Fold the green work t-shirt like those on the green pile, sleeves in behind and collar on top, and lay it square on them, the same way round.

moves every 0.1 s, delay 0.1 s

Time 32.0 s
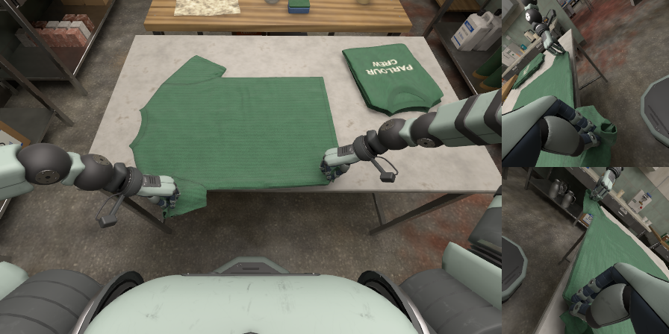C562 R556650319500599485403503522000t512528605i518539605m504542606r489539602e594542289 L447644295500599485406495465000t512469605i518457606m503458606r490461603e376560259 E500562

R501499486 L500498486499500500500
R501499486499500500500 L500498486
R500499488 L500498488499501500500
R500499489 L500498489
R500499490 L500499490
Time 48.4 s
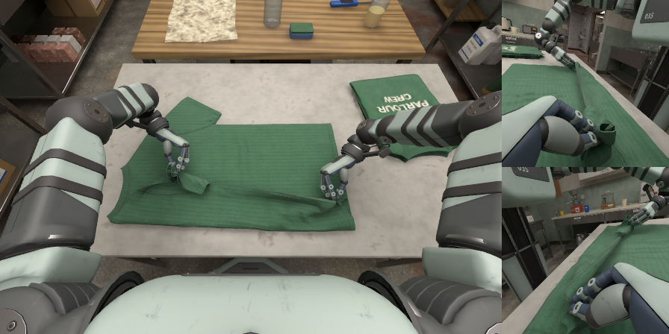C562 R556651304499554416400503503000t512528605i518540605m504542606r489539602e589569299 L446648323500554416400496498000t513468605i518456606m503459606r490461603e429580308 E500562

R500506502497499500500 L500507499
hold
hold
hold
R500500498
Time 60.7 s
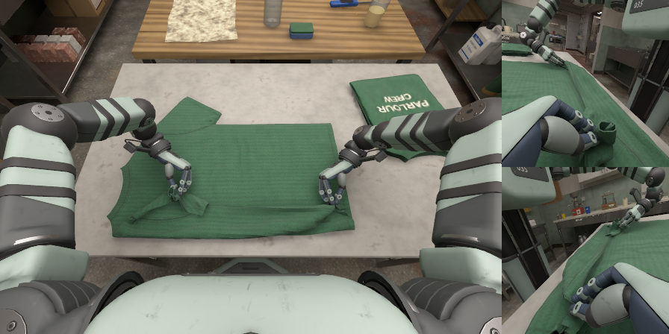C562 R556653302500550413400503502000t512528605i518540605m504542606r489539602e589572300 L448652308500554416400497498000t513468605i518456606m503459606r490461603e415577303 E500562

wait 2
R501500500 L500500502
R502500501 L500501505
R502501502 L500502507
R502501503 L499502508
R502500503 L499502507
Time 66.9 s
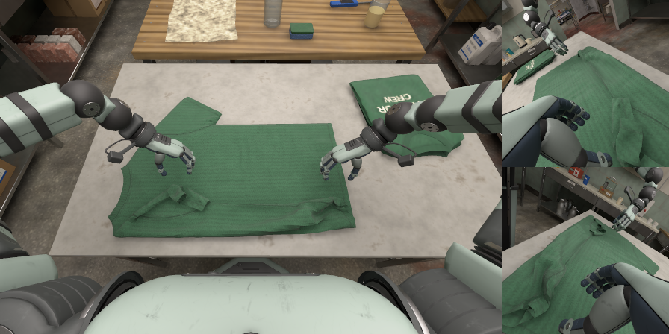C562 R558642314500595468400503508052t513507604i518572605m503571605r490572602e595541287 L449642317499595469401494486054t513494605i517428605m503427605r489427602e388566283 E500562

R498504475506499500500 L500506473506503499500
R498505476506499500500 L501506475506503499500
R498506477507500500500 L501507476507503499500
R498507477507500501500 L501508476507503499500
R498508477507499501500 L501509475507503499500
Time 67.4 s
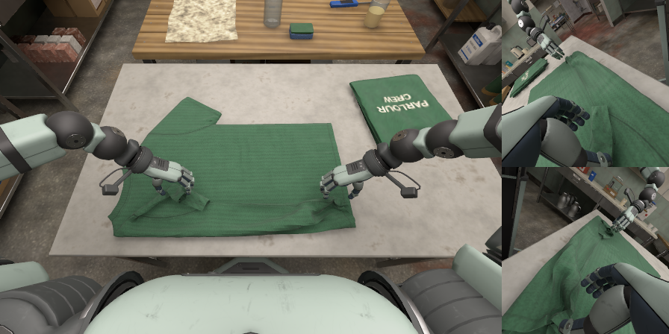C562 R557645302500598480400502508052t513507604i518572605m503572605r490572602e598537282 L449646304500598481401498490054t513494605i517428605m503427605r489427602e381569272 E500562

R497509477506498501500 L500511475506503499500
R497510478506498501500 L500513477505503498500
R498512479505499501500 L501514478505502498500
R498512483505499502500 L501514482506502499500
R499511488506499502500 L500513488506502499500
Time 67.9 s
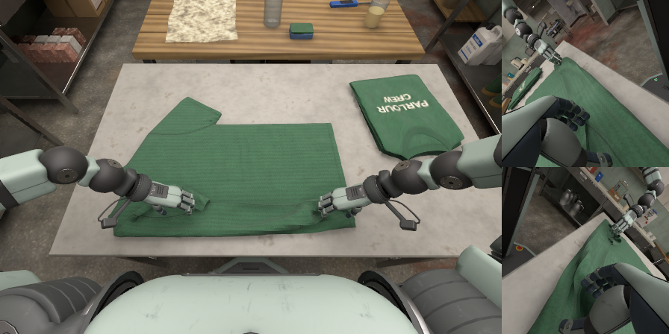C562 R556651291499600491400499505052t513507604i518572605m503572605r490572602e603539279 L449652292502600492400501495054t513494605i517428605m503427605r489427602e376573262 E500562

R500511494506499501500 L500512495505502499500
R500510499504499500500 L500510501504501499500
R500508502503500500500 L500507505504500500500
R500505503503500500500 L500505506503500500500
R500502503502500500500 L500502507
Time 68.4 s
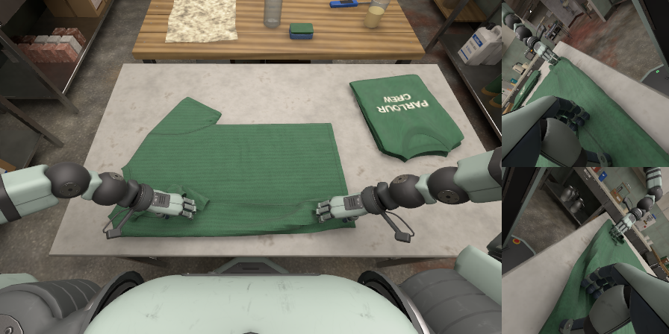C562 R555656290497600498400497504052t513507604i518572605m503572605r490572602e605545279 L449658292503600500400503497054t513494605i517428605m503427605r489427602e375575260 E500562

R501500503 L500499508e502504506
R501499504 L500499510e502503507
R502499506 L499499510
R502499506 L500498512
R502500506 L500499513
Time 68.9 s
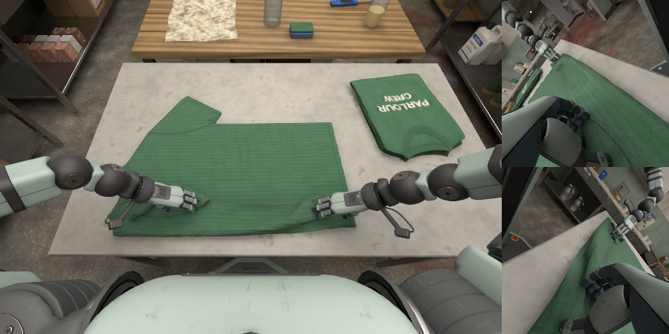C562 R556656292497600500400497504052t513507604i518572605m503572605r490572602e605544279 L449657297503600501400503497054t513494605i517428605m503427605r489427602e376575263 E500562

R502500506 L500499513
R502500506 L499499513
R502499506 L499499513
R502499506 L499499512
R502500506 L500500512
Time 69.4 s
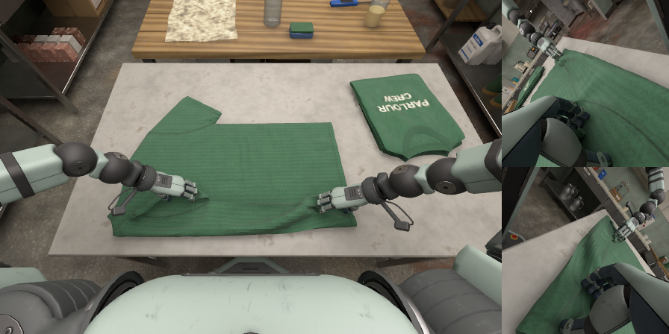C562 R557656296497600500400497504052t513507604i518572605m503572605r490572602e605544280 L449657305503600501400503497054t513494605i517428605m503427605r489427602e378574268 E500562

R501500506 L500500511
R502499505 L500499510
R502499504 L499499510
R501500502
L500499501
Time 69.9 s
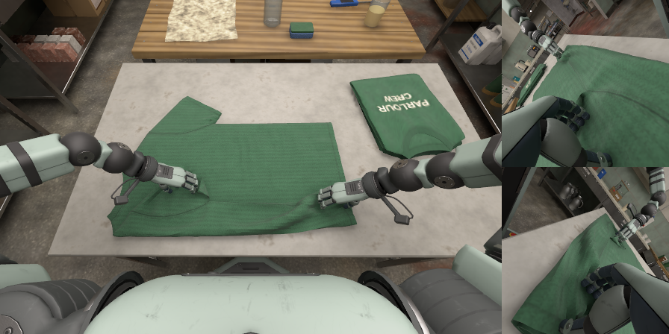C562 R558656299497600500400497504052t513507604i518572605m503572605r490572602e604545281 L449657311503600501400503497054t513494605i517428605m503427605r489427602e380573272 E500562

hold
hold
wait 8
R501494500500501500500t500503500i500498500m500498500r500499500 L500500507t500501500i500499500m500499500r500499500
R501489501500503500500t500506500i500495500m500495500r500495500 L499499515t500505500i500495500m500495500r500496500
R502487502500504500500i500495500 L499499519t500508500i500492500m500492500r500492500
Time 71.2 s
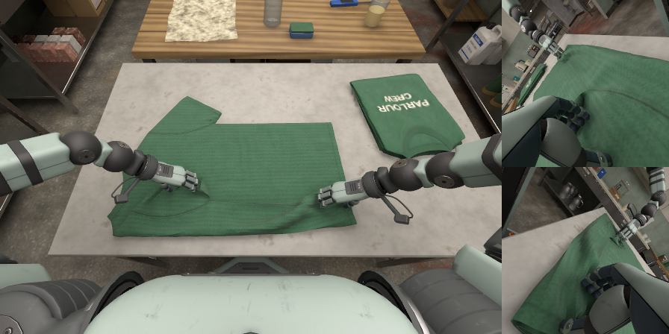C562 R558655300497600500400497504052t513507604i518572605m503571605r490572602e604544281 L449657313503600501400503497054t513494605i517427605m503427605r489426602e381573273 E500562

R502488503500503500500t500505500i500495500m500495500r500495500e504493492 L499499519t500508500i500492500m500492500r500492500
R502489504500504500500t500501500i500498500m500498500r500495500 L499499518e508503511
R502491506500506500500t501514498i500492499m500496499r500494500 L500499518e508503512
R502492507500510500500t499500500i500499500m500499500r500499500 L499499517
R502492510500513500500t500501500i500499500r500499500 L499498518
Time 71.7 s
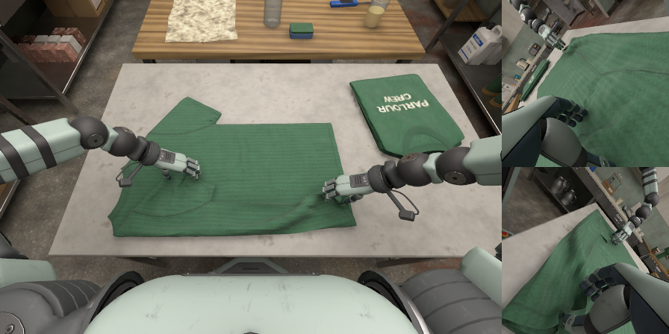C562 R559650302497600500401497513037t513515604i518565605m503565605r490564602e606541276 L448658323503600501400503497072t513503605i518418605m503418605r489418602e385574279 E500562

R502492513500515500500t499496501m500499501 L499499518
R502493516500515500500 L499499518
R501493519500515500500 L499499517
R501494521500515500500 L499499517500499500500
R501494524501515499500 L499498518500498500500
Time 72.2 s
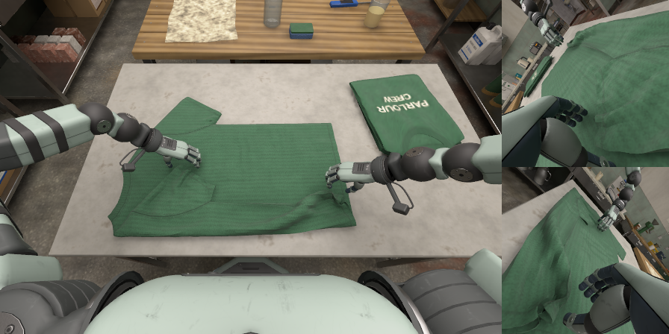C562 R560646310497600500408497539035t512515605i518564605m503563606r490564602e607540272 L447657333503600501400503498072t512503605i518418605m503418605r489418602e390573285 E500562

R502495526501515499500 L499496517500497500500
R502496528500515500500 L499491517501495500500
R502497527500514500500 L499488515501495500500
R501497517500509500500 L499491509500497500500
R500498505
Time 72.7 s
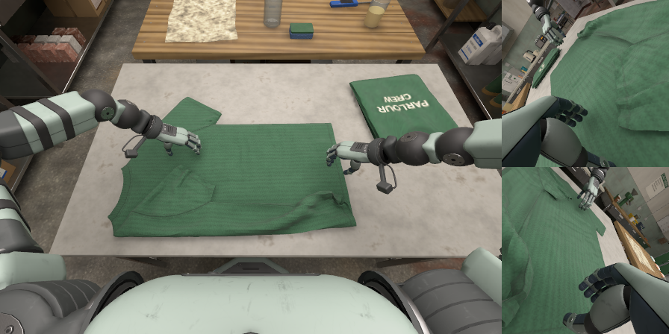C562 R561644325498600501422498563035t512515605i518564605m503563606r490564602e605540275 L447654343502600502400503491072t512503605i518418605m503418605r489418602e393572289 E500562

hold
hold
hold
R500501504501503500500 L499495504500496500500t500499500i500501500m500502500r501502500
R500502509501505500500 L499492508500493500500t500495500i500505500m500505500r501505500
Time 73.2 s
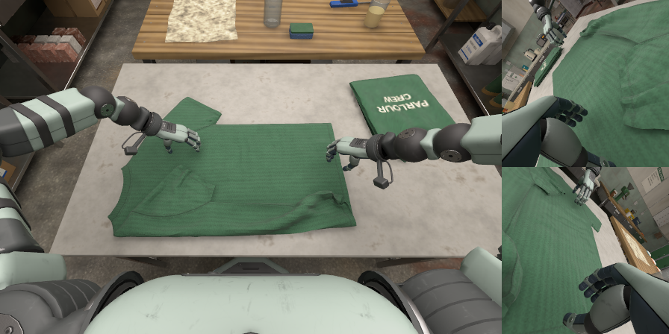C562 R561643326498600501424498565035t512515605i518564605m503563606r490564602e605540276 L447654344502600501400503490072t512503605i518418605m503418605r489418602e394572289 E500562

R501503511500507500500 L499490511501492500500t500492500i500508500m500508500r500509500
R501503513500508500500 L499490512500491500500t500490500i500510500m500510500r500510500
R501503515500510500500 L500489514500489500500t500489500i500511500m500511500r500511500
R501503516500511500500 L500489516500488500500t500496500i500502500m500501500r500505500
R500504517500511500500 L499490519500487500500t501483498i500509499m500505499r500505500e504504504
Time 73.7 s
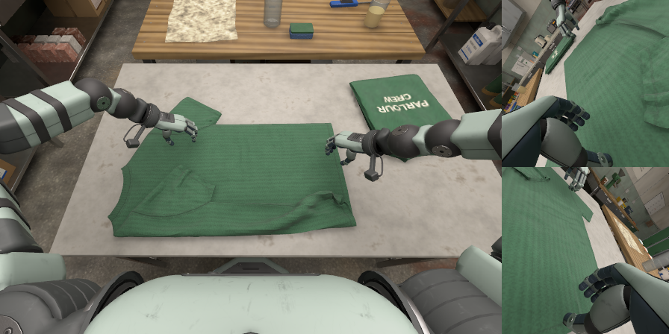C562 R562645333498600502434497575035t512515605i518564605m503563606r490564602e603542279 L446649350502600502403503474051t513493605i517429605m503429605r490429602e394571289 E500562

R501504519500512500500 L499492521501486499500t500500499i500502500m500502500r500502500e505505504
R501504520500512500500 L499494521501485499500t500499500i500503500m500504500e505503505
R500504522501513500500 L500494523500485500500e510501509
R501506521500513499500 L500497524500485500500
R502504522500513500500 L499498526500484500500
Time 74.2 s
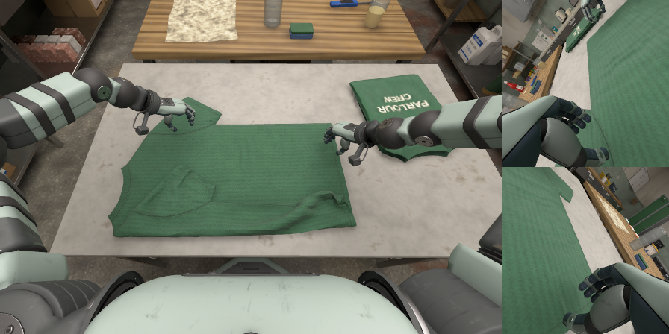C562 R562647343498600502450497586035t512515605i518564605m503563606r490564602e599544286 L446645361503600503412504452041t513487604i517434605m503433605r490433602e396572292 E500562

R502505521500513500500 L499501527500484500500
R501505520501513500500 L500502527501484500500
R501504520501513500500 L500504526501485500500
R501504520500513499500 L499506526500485500500
R500504518500512499500 L499507526500486500500
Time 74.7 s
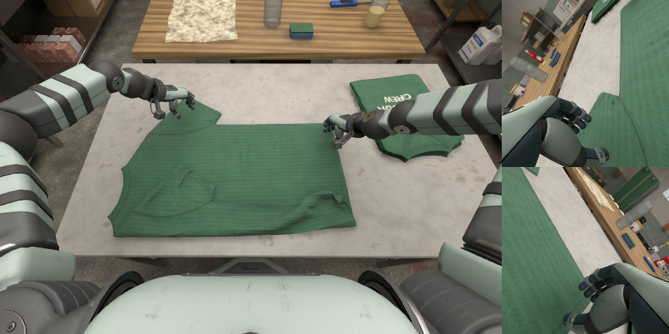C562 R563651356499600503475497597035t512515605i518564605m503563606r490564602e592548293 L446646377502600503432504427041t513487605i517434605m503434605r490433602e404574297 E500562

R500504517500510500500 L500509525501487500500
R501503515500509500500 L500509522501489500500
R501502513500509500500 L500509520500490500500
R501502512501508500500 L500508518500490500500
R501502510501506500500 L500507514500492500500
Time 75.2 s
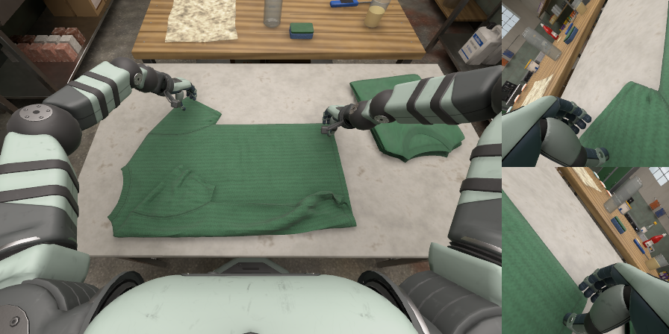C562 R563653365500600502493498600035t512515605i518564605m503563606r490564602e586551298 L445650389502600503449504414041t513487605i517434605m503434605r490433602e417579304 E500562

R500500505500504500500 L500504507501496500500
Re500506502 L500500501
hold
hold
hold
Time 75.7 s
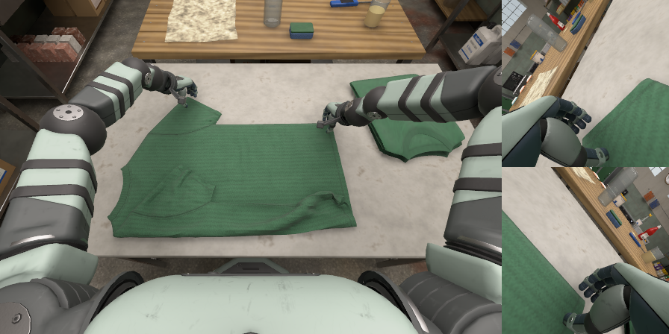C562 R563653368500600502501498600035t512515605i518564605m503563606r490564602e584553299 L445653395501600504457504410041t513487605i517434605m503434605r490433602e424581306 E500562

hold
R500501500 L500501498
R500502499 L500503497
R500503499 L500504497499500500500
R500504499 L500504497
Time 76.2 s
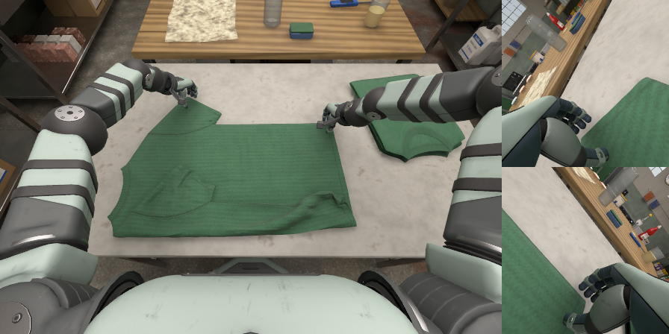C562 R563654368500600502501498600035t512515605i518564605m503563606r490564602e584554299 L445654395501600504457504410041t513487605i517434605m503434605r490433602e424582306 E500562

R500505499 L501505498
R500505499501499499500 L500506497
R500505499 L499506497
R499505499500500500500 L499506497
R499505499 L500505497499500500500
